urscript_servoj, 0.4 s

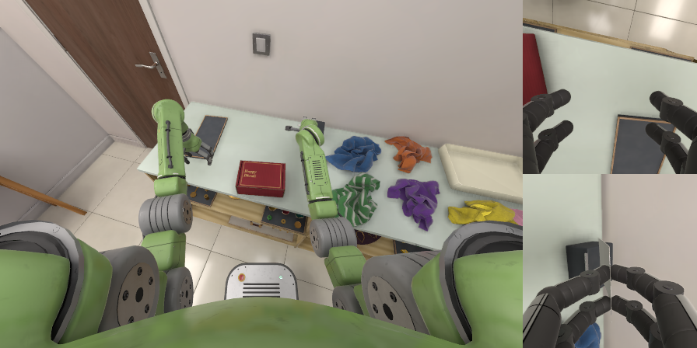R joints -5 -9 64 53 -3 -61 39, 720 -208 199, 82 -20 -53, 52 -12 85, 0, tips 18 -5 146, 18 6 146, -18 6 146, -18 -5 145. L joints 11 -1 80 31 53 -133 -56, 563 270 162, 8 -6 -99, 11 99 -5, 80, tips 19 48 147, 18 -48 147, -18 -48 147, -18 48 146. Torso joints 728. Base. Head 0 57. Camera 104 1 760, 54 0 -84, 0 -100 0
servoj([-0.0872, -0.1625, 1.1120, 0.9208, -0.0545, -1.0690, 0.6756]) # right
rq_move(255) # right
set_thumb([0.018, -0.005, 0.146]) # right
set_index([0.018, 0.006, 0.146]) # right
set_middle([-0.018, 0.006, 0.146]) # right
set_ring([-0.018, -0.005, 0.145]) # right
servoj([0.1859, -0.0258, 1.3882, 0.5469, 0.9306, -2.3196, -0.9840]) # left
rq_move(93) # left
set_thumb([0.019, 0.048, 0.147]) # left
set_index([0.018, -0.048, 0.147]) # left
set_middle([-0.018, -0.048, 0.147]) # left
set_ring([-0.018, 0.048, 0.146]) # left
set_torso([0.728])
set_base([0.000, 0.000, 0.0000])
set_head([0.0013, 1.0008])

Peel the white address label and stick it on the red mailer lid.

servoj([-0.2152, -0.4568, 1.2429, 1.1455, -0.0203, -1.1586, 0.6963]) # right
set_thumb([0.018, 0.007, 0.140]) # right
set_index([0.018, -0.011, 0.137]) # right
set_middle([-0.018, -0.012, 0.137]) # right
set_ring([-0.018, 0.011, 0.137]) # right
servoj([0.1857, -0.0249, 1.3870, 0.5471, 0.9295, -2.3181, -0.9846]) # left
set_head([-0.0004, 1.0012])
